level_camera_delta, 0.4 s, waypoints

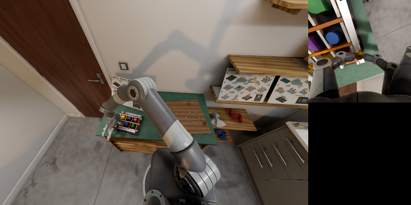R -333 871 386, -3 100 -5, -54 -6 -84, 20, tips 0 -23 157, 30 126 156, 0 20 159, -30 126 155. Base. Camera 1792, 0 79 61, 100 0 0

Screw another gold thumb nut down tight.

R499501501500589500485t500514493i500499500m500478488r500501500 B500500500
